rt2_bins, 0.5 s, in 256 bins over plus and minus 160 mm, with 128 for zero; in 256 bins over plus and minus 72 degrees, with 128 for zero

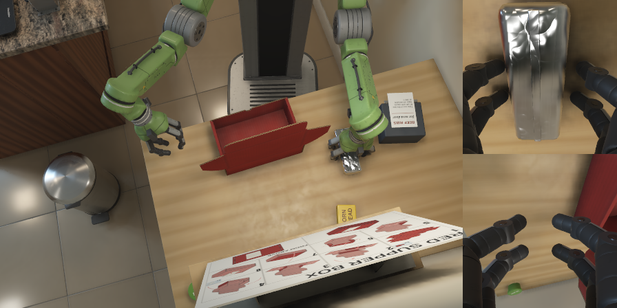R 531 -321 131, 21 34 -92, -36 90 25, 25, tips 18 -21 147, 18 20 146, -18 21 147, -18 -21 146. L 521 216 18, 0 0 -100, -13 99 0, 71, tips 19 44 147, 18 -43 147, -18 -43 147, -18 43 147. Base. Camera 903 -55 1253, -29 -8 -95, -1 100 -8

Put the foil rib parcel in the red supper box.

0 128 128 128 128 128 128 205 128 128 128 128 128 128 128 128 128 128 128 128 129 128 128 128 128 128 110 128 128 128 128 128 128 128 128 128 128 128 128 128 128 128
